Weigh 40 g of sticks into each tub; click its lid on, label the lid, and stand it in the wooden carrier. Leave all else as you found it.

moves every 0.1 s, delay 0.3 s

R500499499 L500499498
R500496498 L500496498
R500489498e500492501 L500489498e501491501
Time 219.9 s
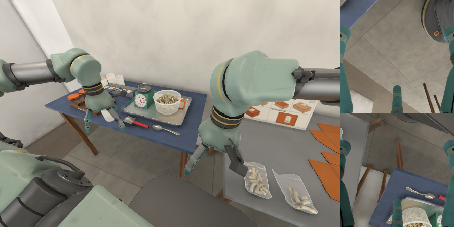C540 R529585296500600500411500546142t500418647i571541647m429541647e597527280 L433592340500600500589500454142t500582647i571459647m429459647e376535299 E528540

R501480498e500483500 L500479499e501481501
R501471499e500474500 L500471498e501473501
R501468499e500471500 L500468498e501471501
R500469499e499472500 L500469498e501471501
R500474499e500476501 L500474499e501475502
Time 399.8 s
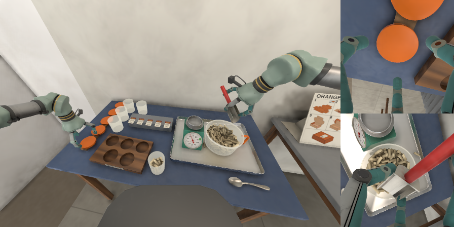C540 R567586357470588536583506555088t500489647i567541645m446542645e629536280 L377636352500600500578500562096t500556647i548472647m451472647e371553285 E500540

L500526500
L500517499
hold
hold
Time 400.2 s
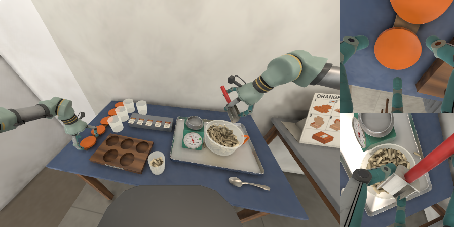C540 R567586357470588536583506555088t500489647i567541645m446542645e629536280 L376643352500600500578500562096t500556647i548472647m451472647e371556286 E500540

hold
Lt500495500i497502500m504502500
Lt500487500i490506500m510506500
Lm510506500
Lt500489500i490506500m510506500
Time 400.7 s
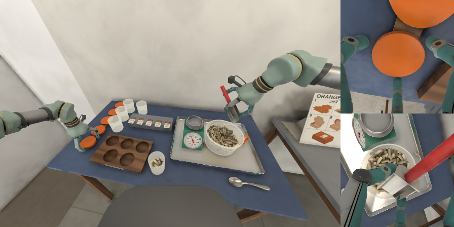C540 R567586357470588536583506555088t500489647i567541645m446542645e629536280 L376646352500600500578500562096t500556647i548472647m451472647e372558287 E500540

Lt500498499i496502499m504502499
Lt500492499i487507498m513507498
Lt500484497i478512495m522512495
Lt500482496i476513494m524513494
L502496499
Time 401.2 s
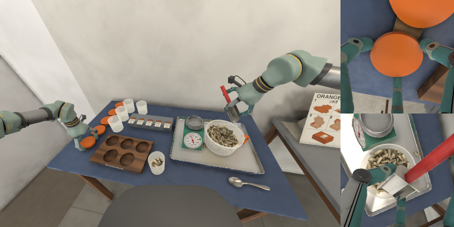C540 R567586357470588536583506555088t500489647i567541645m446542645e629536280 L376646352500600500578500562080t500547647i542476647m458476647e372558287 E500540

L507485497i477513494
L516472494
L535467487500498500500t500484497
L553470481500497500500
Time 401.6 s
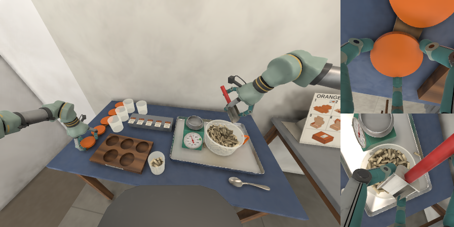C540 R567586357470588536583506555088t500489647i567541645m446542645e629536280 L376646352500600500578500562078t500545646i542476647m459476646e372558287 E500540

L567477476500496500500
L572480475500496500500
L574482474499496500500e510485511
L574483474499496500500
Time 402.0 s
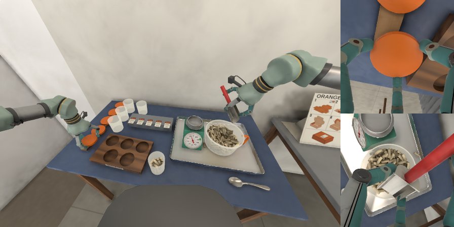C540 R567586357470589536583506555088t500489647i567541645m446542645e629536280 L386637349500600500577500563078t500546646i542476646m459476646e370553284 E500540

L573483474499496500500
L573483474500495500500
L573483474500495500500
L573483474500496499500
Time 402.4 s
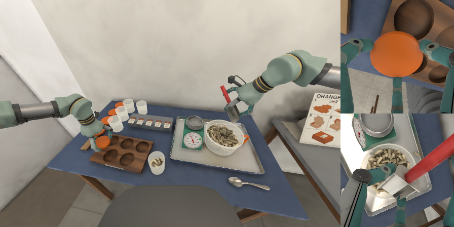C540 R567586357470589536583506555088t500489647i567541645m446542645e629536280 L411631341500600500574500567078t500546646i542476646m459476646e372548286 E500540

L573483473499496499500
L573483474500496499500
L573483474500496500500
L573484474500496500500
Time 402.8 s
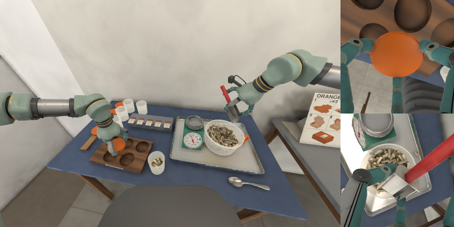C540 R567586357470588536583506555088t500489647i567541645m446542645e629536280 L435625333499600500571500571078t500546646i542476646m459476646e380544295 E500540

L573484474499495499500e559491535
L570487474499495499500
L556494479500496499500
L539503485
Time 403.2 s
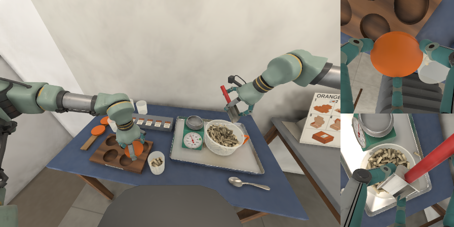C540 R567586357470589536583506555088t500489647i567541645m446542645e628536280 L460620324499600500568500573078t500546646i542476646m459476646e395541307 E500540

L520506492
hold
hold
hold
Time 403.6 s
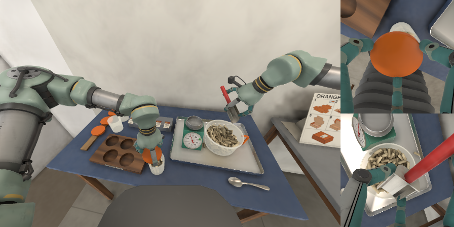C540 R567586357470588536583506555088t500489647i567541645m446542645e628536280 L481618317499600500564500577078t500546646i542476646m459476646e413540317 E500540

hold
hold
hold
L498499499
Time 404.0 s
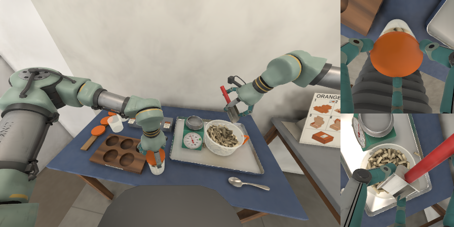C540 R567586357470588536583506555088t500489647i567541645m446542645e628536280 L483619316500600500564500577078t500546646i542476646m459476646e416542318 E500540

hold
hold
hold
hold
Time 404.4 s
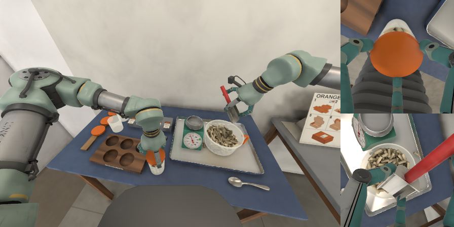C540 R567586357470588536583506555088t500489647i567541645m446542645e628536280 L483619316500600500564500577078t500545646i542476646m459476646e415542318 E500540

L499512499
L499523500
L499526500
L499519500501500500500
L499512499
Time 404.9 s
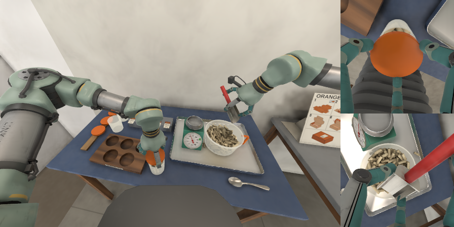C540 R567586357470588536583506555088t500489647i567541645m446542645e628536280 L483620316500600500564500577078t500546646i542476646m459476646e415542318 E500540

L499510498
L499509499
L499510499
L499510499
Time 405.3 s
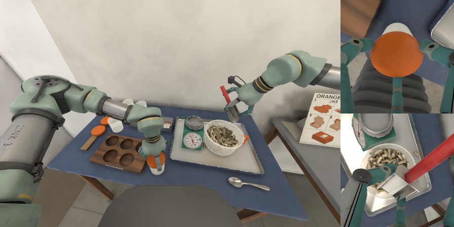C540 R567586357470588536583506555088t500489647i567541645m446542645e628536280 L483628317500600500564500577078t500546646i542476646m459476646e416547319 E500540

hold
hold
L499503499t500488498i482510497m517510497
L499498499t500496500i494504500m506504500
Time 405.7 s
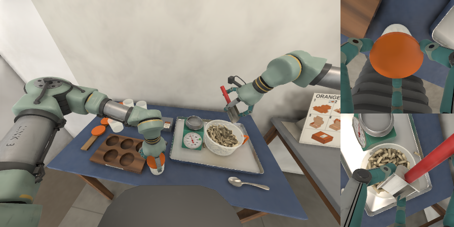C540 R567586357470588536583506555088t500489647i567541645m446542645e628536281 L483629317500600501564499577078t500545646i542476646m459476646e416549320 E500540

L499498499t500501500i501500500m499500500
L499496499t500502500i502499500m499499500
L499485499t500503500i503499500m498499500
L499473499t500504500i503498500m497498500
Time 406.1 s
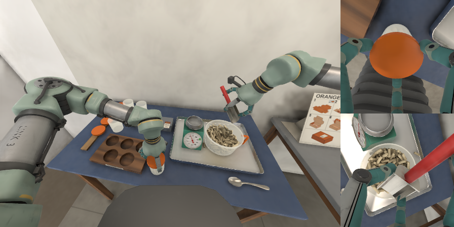C540 R567586358470588536583506555088t500489647i567541645m446542645e628536281 L483629317500600501564499577079t500546646i542476646m459476646e416548320 E500540

L499474499t500507500i504497500m495498500
L499484498t500505500i502499500m497498500
hold
Li500500501
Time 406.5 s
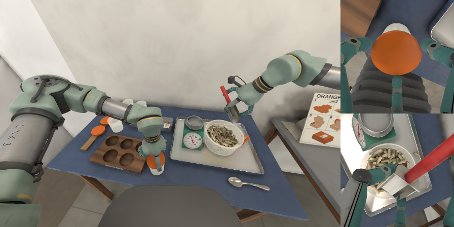C540 R567586357470588536583506555088t500489647i567541645m446542645e628536280 L483625317500600501564500577085t500549646i545474646m457474646e416546318 E500540

hold
L500498500t500495501i495502501m504503501
L501489506t500488500i489506500m511507500
L502481514502498499500t500488500
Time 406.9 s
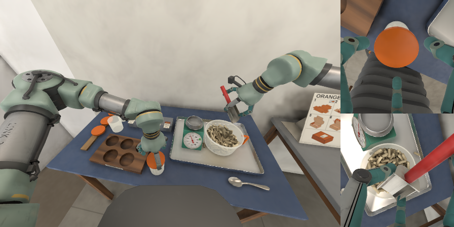C540 R567586357470588536583506555088t500489647i567541645m446542645e628536280 L483621317500600501564499577092t500554646i547473646m454473646e415543318 E500540

L503485528508490496500t500488500i490506500m510506500
L505498540515482493500t500488500i490506500m510506500
L507513553521476491500t500489500i490506500m510506500
L509521561523474491500t500497499i496503499m504502499
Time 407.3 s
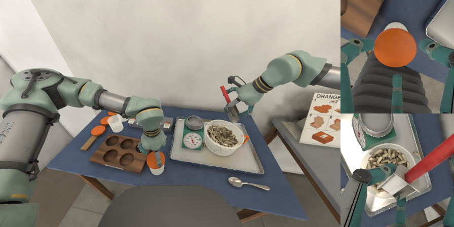C540 R567586357470588536583506555088t500489647i567541645m446542645e628536280 L483619319500600501564499577074t500544647i539477647m461478646e416541318 E500540

L510524566524474491500t500486496i483510494m517510494
L511525566524474491500t500499500i498501500m501501500
L510524561524474491500t500489497i487507496m513507496
L509523553523475491500t500504502i504498503m496498503
